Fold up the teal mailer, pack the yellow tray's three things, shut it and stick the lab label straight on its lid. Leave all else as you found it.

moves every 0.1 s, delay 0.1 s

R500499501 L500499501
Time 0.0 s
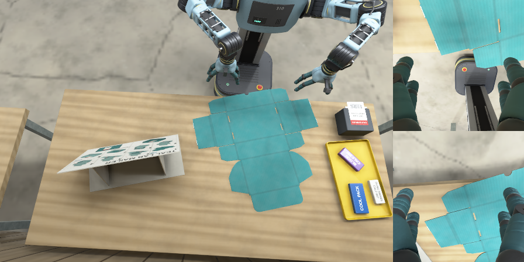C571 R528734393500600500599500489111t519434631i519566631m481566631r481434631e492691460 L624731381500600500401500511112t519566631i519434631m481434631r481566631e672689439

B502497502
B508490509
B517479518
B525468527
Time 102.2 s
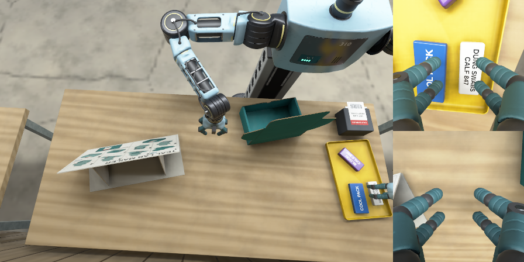C571 R515734333500600500600500495039t519472631i519528631m481528631r481472631e481667400 L688756274493599508599506510044t519530631i519470631m481470631r481531631e709667336

L504501499
L501500500498500499500
hold
hold
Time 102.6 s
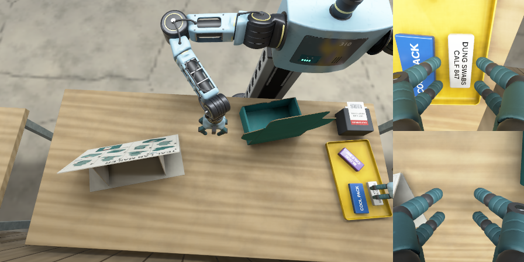C571 R515734333500600500600500495039t519472631i519528631m481528631r481472631e481667400 L691756272500600500600500508044t519530631i519470631m481470631r481531631e711665337

hold
hold
hold
L500509501t500501500i500499500m500499500
L501517501e492508493
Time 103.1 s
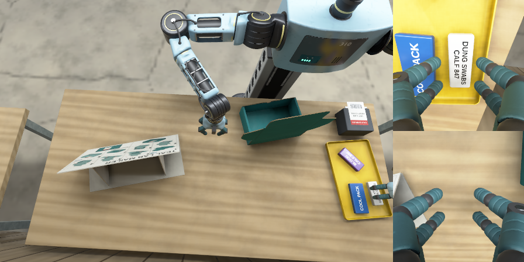C571 R515734333500600500600500495039t519472631i519528631m481528631r481472631e481667400 L691756272500600500600500509044t519530631i519470631m481470631r481531631e711665337

L501523501
L500523501
L500519501
L500514501
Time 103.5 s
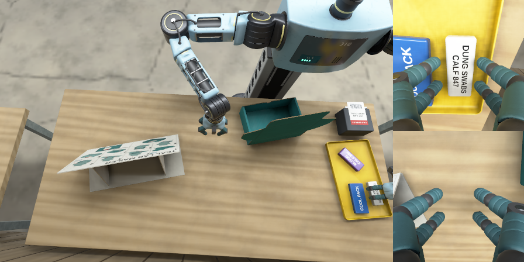C571 R515734333500600500600500495039t519472631i519528631m481528631r481472631e481667400 L691763272500600500600500509046t519531631i519469631m481469631r481531631e709668336

L500508501
L500504501
hold
Lt500495500i500505500m500505500r500495500
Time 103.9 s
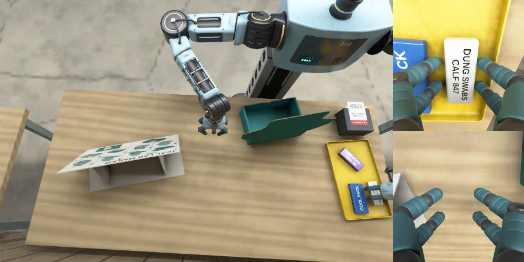C571 R515734333500600500600500495039t519472631i519528631m481528631r481472631e481667400 L691766272500600500600500509046t519531631i519469631m481469631r481531631e708670335

hold
Lt500495500i500505500m500505500r500494500
Lt500495500i500505500m500505500r500495500
Lt500495498i500508498m500507498r500493498
Lt500491497i500515496m500515496r500486496
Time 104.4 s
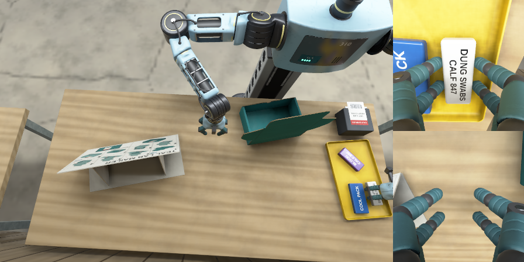C571 R515734333500600500600500495039t519472631i519528631m481528631r481472631e481667400 L691766272500600500600500509037t519526631i519473632m481473631r481527632e708670335

L500498501t500487496i500522493m500521493r500479493
L500491501i500521493r500480493
L500482501
L501475501r500481494
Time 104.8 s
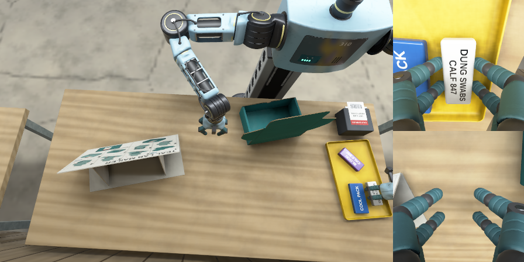C571 R515734333500600500600500495039t519472631i519528631m481528631r481472631e481667400 L691766272500600500600500509035t519525631i519474631m481474631r481525631e708670335

L500473501
L500479501
L500487501
hold
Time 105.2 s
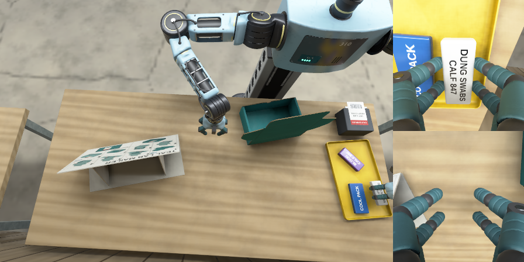C571 R515734333500600500600500495039t519472631i519528631m481528631r481472631e481667400 L691758272500600500600500509035t519525631i519474631m481474631r481525631e711666337

hold
hold
hold
L496500510500496500500
L491500521500490500500
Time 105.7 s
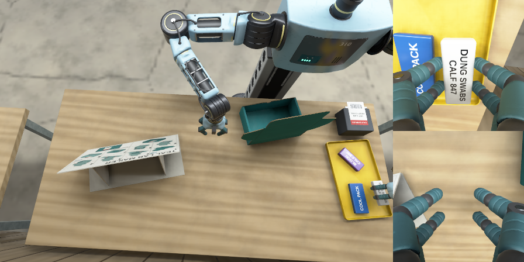C571 R515734333500600500600500495039t519472631i519528631m481528631r481472631e481667400 L691757272500600500600500509035t519525631i519474631m481474631r481525631e711665337

L485501536500483500500
L479501548500477500500
L475502555501474500500e522498523
L474501558501472500500e522502524
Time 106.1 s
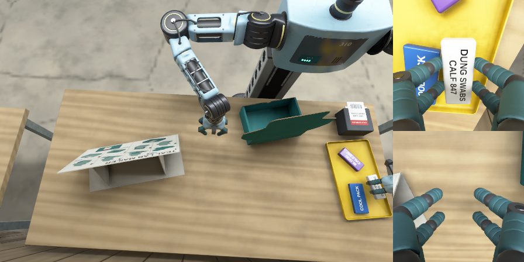C571 R515734333500600500600500495039t519472631i519528631m481528631r481472631e481667400 L687757280500600499598500522035t519525631i519474631m481474631r481525631e715664341

L473501559501471501500e520504523
L473501559500471501500e518505523
L475501554500474501500e514505519
L479502546500478501500e509504513
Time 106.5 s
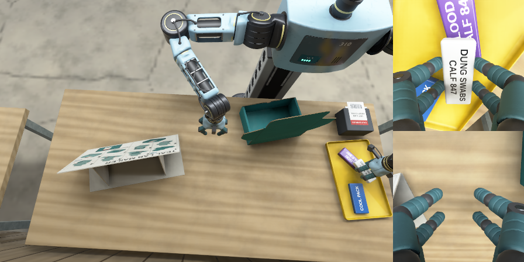C571 R515734333500600500600500495039t519472631i519528631m481528631r481472631e481667400 L679758297501600500587500550035t519525631i519474631m481474631r481525631e722664348

L486504531501485500500
L493506518
L497507508
L499507503t500491498i500515496m500515496r500485496
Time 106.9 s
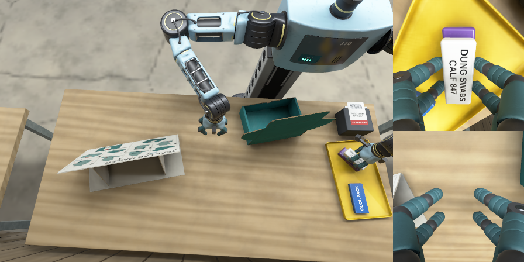C571 R515734333500600500600500495039t519472631i519528631m481528631r481472631e481667400 L674759309501600500576500566035t519525631i519474631m481474631r481525631e724665351

L500505501t500497499i500505499m500505499r500495499
Lt500501500i500499500m500499500r500501500
Lt500503500i500497500m500497500r500503500
Lt500505500i500495500m500495500r500505500
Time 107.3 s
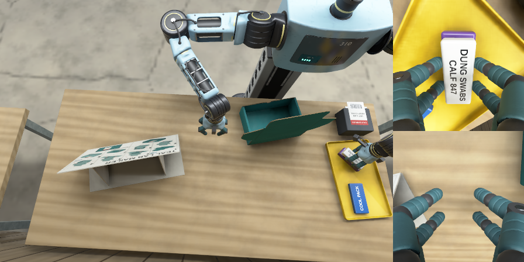C571 R515734333500600500600500495039t519472631i519528631m481528631r481472631e481667400 L674761309501600500575499566036t519526631i519474631m481474631r481526631e723666351

Lt500511500i500490500m500490500r500511500
Lt500508500i500492500m500492500r500509500
Li500495500r500506500
Lm500498500r500502500
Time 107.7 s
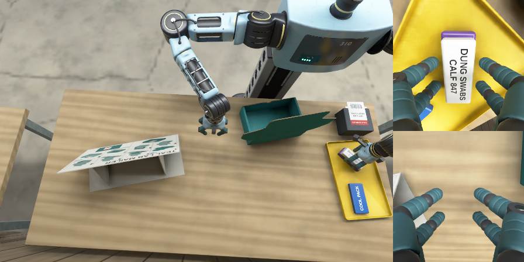C571 R515734333500600500600500495039t519472631i519528631m481528631r481472631e481667400 L674761309500600501575499566054t519535631i519465631m481466631r481535631e723666351

hold
L500501501
L500505501
L500509501
L500513501
L501514501t500494500i500506500m500506500r500494500
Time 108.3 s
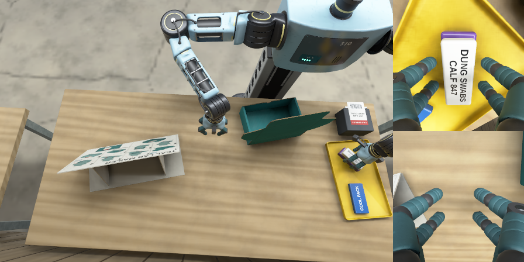C571 R515734333500600500600500495039t519472631i519528631m481528631r481472631e481667400 L674762309501600501575499566056t519536631i519464631m481464631r481536631e723666350

L501510501t500499501i500502500m500502500r500498500
L501506501t500494500i500509499m500509499r500491499
Lt500495500i500505500m500505500r500495500
Li500505500m500505500r500495500
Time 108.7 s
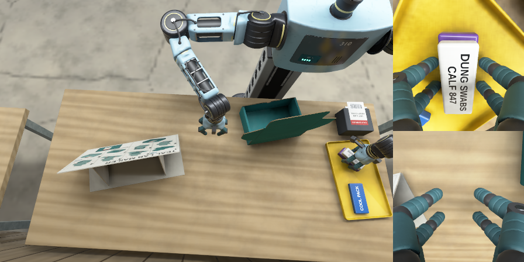C571 R515734333500600500600500495039t519472631i519528631m481528631r481472631e481667400 L674766309501600501575499566049t519533631i519468631m481468631r481533631e722668349

Lt500495500i500505500m500501500r500499500
Li500507499m500507499r500493499
Lt500491498i500515497m500515497r500485497
L500498501t500487496i500521494m500521494r500479494
L500491501
L500482501
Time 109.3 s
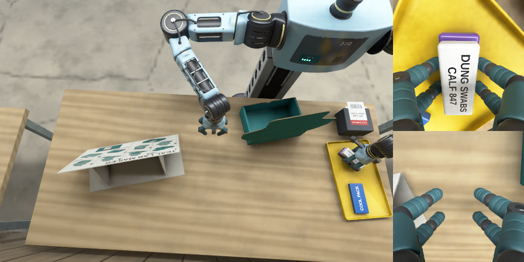C571 R515734333500600500600500495039t519472631i519528631m481528631r481472631e481667400 L674766309500600501575499566040t519528631i519472631m481472631r481528631e722668349

L500475501
L500473501
L500479501
hold
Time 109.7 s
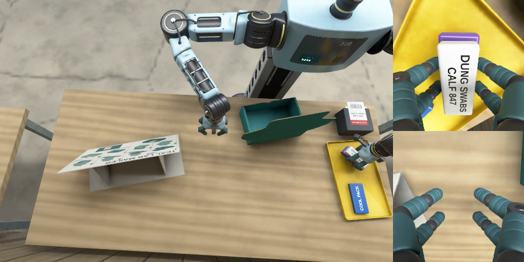C571 R515734333500600500600500495039t519472631i519528631m481528631r481472631e481667400 L674759309500600500575499566040t519528630i519472631m481472631r481528631e724666352

hold
hold
hold
L500499491500505500500
L500500480499510500500
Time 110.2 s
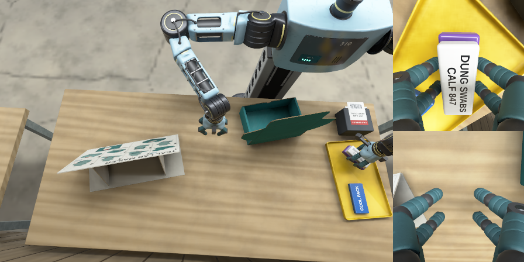C571 R515734333500600500600500495039t519472631i519528631m481528631r481472631e481667400 L674757309500600501575499566040t519528630i519472631m481472631r481528631e725665353

L500501462499518501500e483499477
L499502449499524501500e476499470
L499502441500527500500
L499502438499529500500
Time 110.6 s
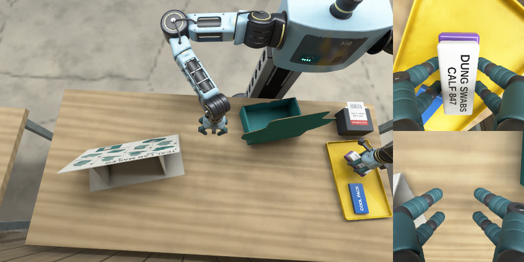C571 R515734333500600500600500495039t519472631i519528631m481528631r481472631e481667400 L674757300500600500584500554040t519528630i519472631m481472631r481528631e721665347

L499502437499530500500
L499502436499530500500
L499502440499529500500
L498502448499525500500
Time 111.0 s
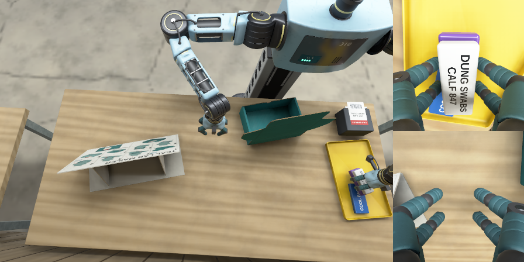C571 R515734333500600500600500495039t519472631i519528631m481528631r481472631e481667400 L674758281500600501596500526040t519528630i519472631m481472631r481528631e711667337

L498503464499518500500
L499505480
L500507492499505500500
L501507498t500492498i500516496m500515496r500486496
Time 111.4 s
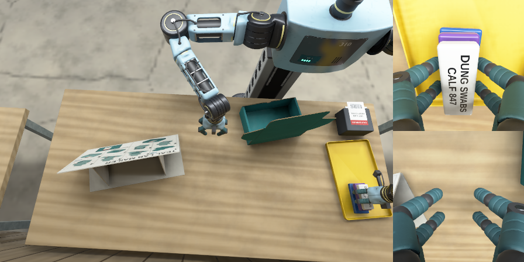C571 R515734332500600500600500495039t519472631i519528631m481528631r481472631e481667400 L673760267500600501600500504040t519528630i519472631m481472631r481528631e701671331

L501506500t500497500i500505499m500505499r500495499
Lt500501500i500499500m500499500r500501500
Lt500503500i500497500m500497500r500503500
Lt500505500i500495500m500495500r500505500
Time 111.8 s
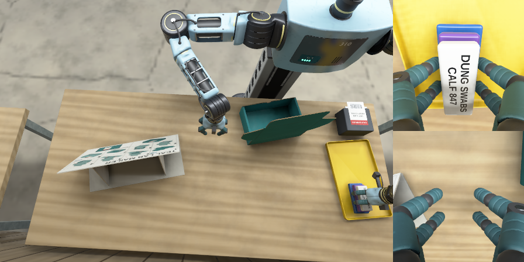C571 R515734333500600500600500495039t519472631i519528631m481528631r481472631e481667400 L673762267500600500600500503042t519529631i519471631m481471631r481529631e700673330

Lt500515500i500485500m500485500r500515500
Lt500512500i500487500m500487500r500513500
Li500491500m500491500r500509500
Lt500502500m500497500
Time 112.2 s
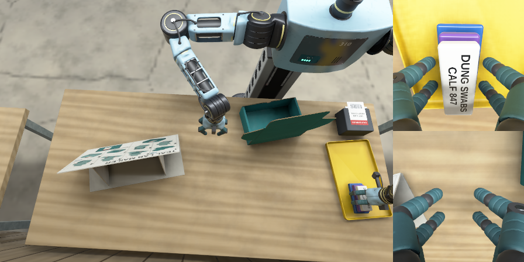C571 R515734333500600500600500495039t519472631i519528631m481528631r481472631e481667400 L673762267500600500600500503065t519541631i519460632m481460631r481540631e700673330

hold
L501500501
L501503501
L501507501
L500510501e493504497
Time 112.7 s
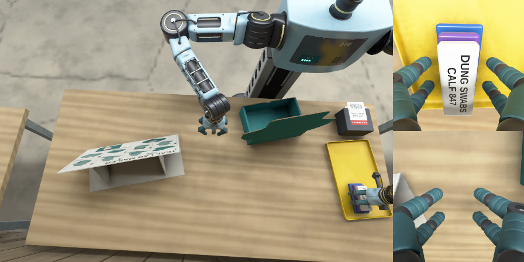C571 R515734333500600500600500495039t519472631i519528631m481528631r481472631e481667400 L673762267500600500600500503070t519543631i519457631m481457631r481543631e700673330

L500512501t500494500i500505500m500506500r500494500
L500509501t500488500i500511500m500512500r500489500
Lt500497500i500502500m500502500r500498500
Lt500496499i500507499m500506499r500493499
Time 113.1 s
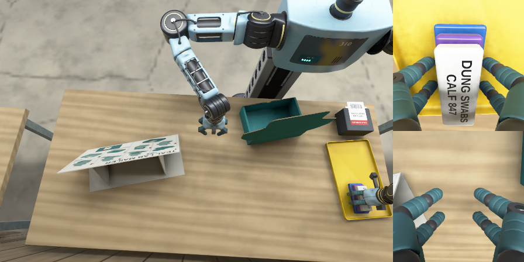C571 R515734333500600500600500495039t519472631i519528631m481528631r481472631e481667400 L673766267500600500600500503057t519536631i519463632m481464631r481537631e698674330

Lt500492499i500512498m500513498r500487498
Lt500485498i500522496m500522496r500478496
hold
L500494501
L500488501
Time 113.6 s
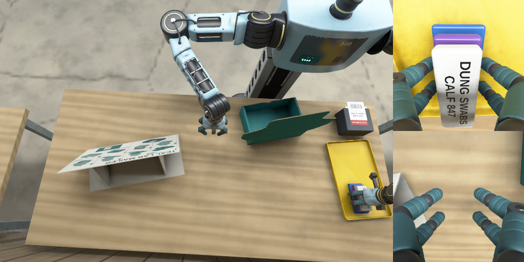C571 R515734333500600500600500495039t519472631i519528631m481528631r481472631e481667400 L673766267500600500600500503053t519534631i519465631m481465631r481534631e698675330

L500479501
L501472502
L501464504
L500459508500501500500
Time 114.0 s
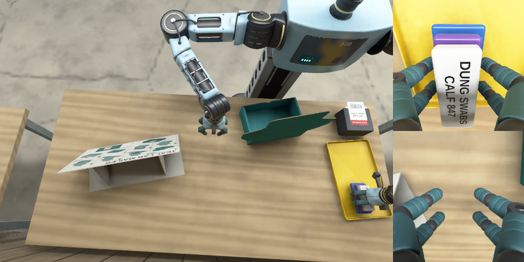C571 R515734332500600500600500495039t519472631i519528631m481528631r481472631e481667400 L673760267500600500600500503053t519534631i519465631m481465631r481534631e700672330

L499453515500502500500e521472511
L497452523500503500500
L497456530500504500500
L496463534500504500500
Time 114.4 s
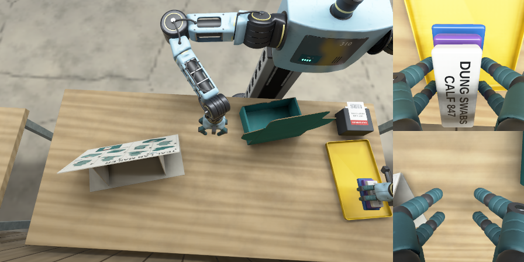C571 R515734332500600500600500495039t519472631i519528631m481528631r481472631e481667400 L673747271500600499600500501053t519534631i519465631m481465631r481534631e706665333

L496472534501504500500
L496480532
L497488523501502500500
hold
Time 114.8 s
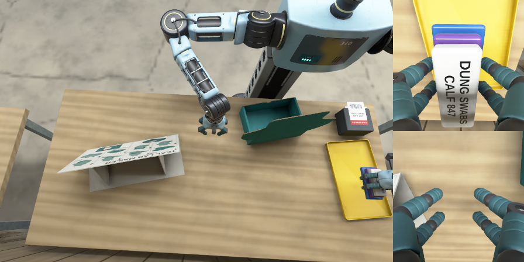C571 R515734333500600500600500495039t519472631i519528631m481528631r481472631e481666400 L671738280500600499600500497053t519534631i519465631m481465631r481534631e713659339

L500497507
hold
hold
hold
hold
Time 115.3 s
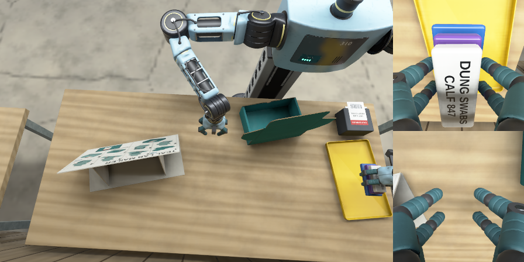C571 R515734332500600500600500495039t519472631i519528631m481528631r481472631e481666400 L671737283500600500600500496053t519534631i519465631m481465631r481534631e715659341

B495497503
L500499501 B486491507
B476483512
B467476517
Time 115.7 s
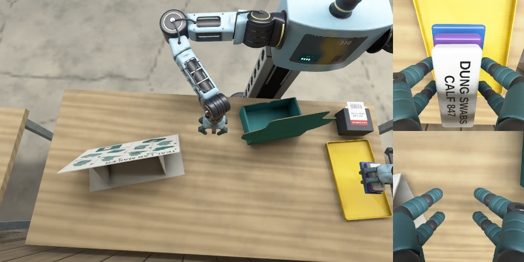C571 R515734334500600500600500496039t519472631i519528631m481528631r481472631e479667401 L671738286500600501600500498053t519534631i519465631m481465631r481534631e715659344

B459471522
B452466525
B447463527
B444460529
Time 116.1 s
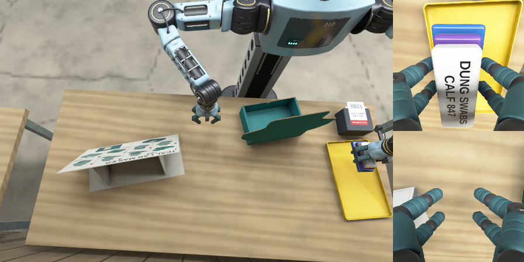C571 R507734347500600500600500503039t519472631i519528631m481528631r481472631e469667411 L667737309500600500600500504053t519534631i519465631m481465631r481534631e708659367

B444460530
B445460529
B448462528
B452466525
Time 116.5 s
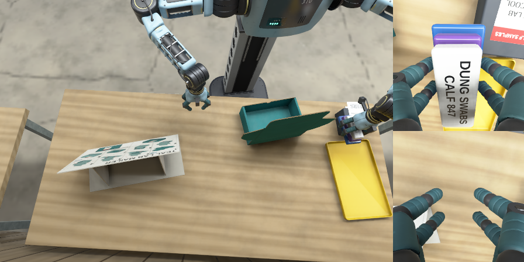C571 R497734362500600500599500511039t519472631i519528631m481528631r481472631e454666422 L659737338500600500599500512053t519534631i519465631m481465631r481534631e695659399

B458471522
B466476518
B475482513
B485489508
